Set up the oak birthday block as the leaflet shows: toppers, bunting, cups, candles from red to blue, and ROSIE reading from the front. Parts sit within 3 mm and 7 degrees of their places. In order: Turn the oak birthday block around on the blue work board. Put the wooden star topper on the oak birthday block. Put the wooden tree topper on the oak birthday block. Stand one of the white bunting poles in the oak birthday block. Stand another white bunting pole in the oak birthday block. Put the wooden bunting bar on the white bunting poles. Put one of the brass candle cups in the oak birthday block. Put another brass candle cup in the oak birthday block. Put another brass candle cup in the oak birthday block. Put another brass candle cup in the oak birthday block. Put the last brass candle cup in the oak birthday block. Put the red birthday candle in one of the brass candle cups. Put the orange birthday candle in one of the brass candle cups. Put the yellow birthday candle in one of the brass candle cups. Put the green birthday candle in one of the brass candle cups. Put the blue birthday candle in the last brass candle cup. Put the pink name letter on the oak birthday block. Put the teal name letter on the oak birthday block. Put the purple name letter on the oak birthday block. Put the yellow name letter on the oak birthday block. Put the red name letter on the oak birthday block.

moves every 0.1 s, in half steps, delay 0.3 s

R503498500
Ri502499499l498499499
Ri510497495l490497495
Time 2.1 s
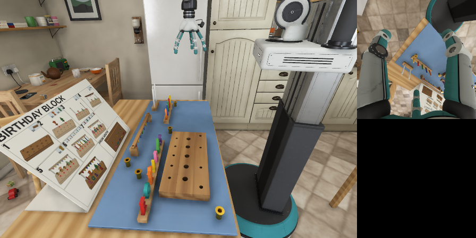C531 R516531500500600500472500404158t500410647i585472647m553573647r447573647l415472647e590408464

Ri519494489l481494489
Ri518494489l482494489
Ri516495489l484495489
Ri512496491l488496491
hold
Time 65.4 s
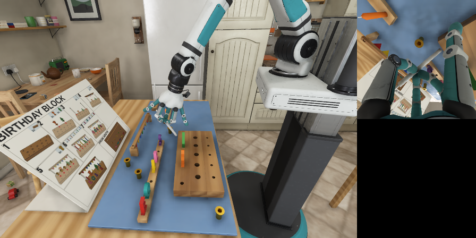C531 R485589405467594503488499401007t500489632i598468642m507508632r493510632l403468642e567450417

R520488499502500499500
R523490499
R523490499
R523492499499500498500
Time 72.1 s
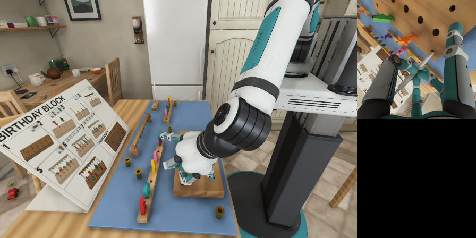C531 R500583336460580545448521417005t500490632i598468642m506507631r493510632l403468642e574471372

R501502502t499502499r504496496
R501504502
R503504503
hold
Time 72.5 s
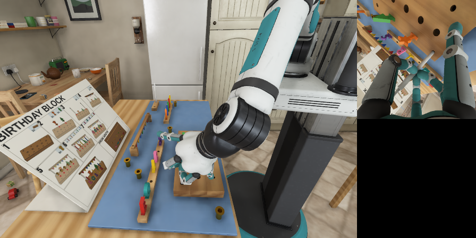C531 R500584336460580545448521417005t500490632i598468642m506507631r493510632l403468642e574471372

hold
hold
R501500502
R500500503
R500498503
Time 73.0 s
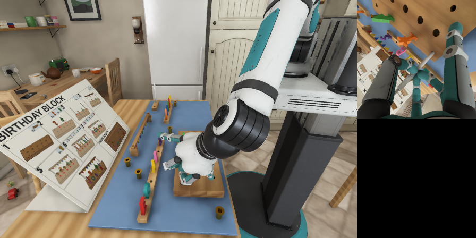C531 R500584336460580545448521417005t500490632i598468642m506507631r493510632l403468642e574471371

hold
hold
R501496502
hold
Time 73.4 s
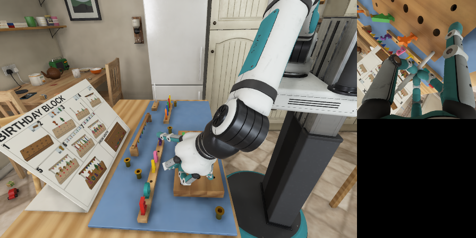C531 R499584336460580545448521417005t500490632i598468642m506507631r493510632l403468642e574471371

hold
hold
hold
R501498504
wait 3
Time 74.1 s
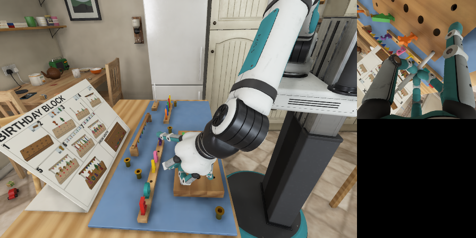C531 R499584336460580545448521417005t500490633i598468642m506507631r493510632l403468642e574471372

R501500502
R501502502
R501504502
hold
hold
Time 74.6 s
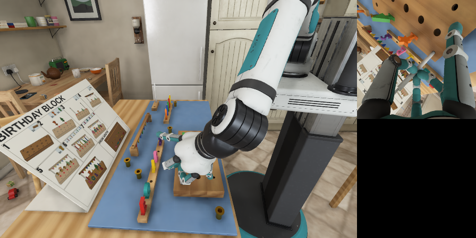C531 R499584336460580545448521417005t500490633i598468642m506507631r493510632l403468642e574471372

hold
R504500502
R506504501
R508506501
R510506500
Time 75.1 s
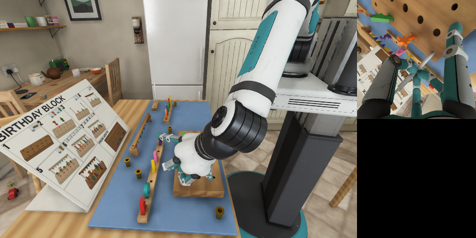C531 R499585336460580545448521417005t500490633i598468642m506507631r493510632l403468642e573471371

R510506500
R510506500
R507506499
R506504501
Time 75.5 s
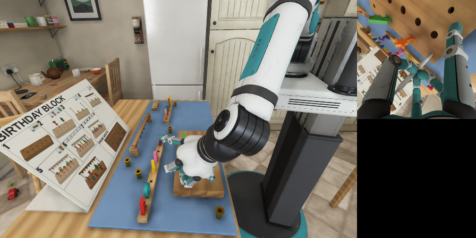C531 R500587336460580545448521417005t500490633i598468642m506507631r493510632l403468642e574472371

R504502502
hold
hold
Rt500502499i504499498m499500500r503497497l496499497
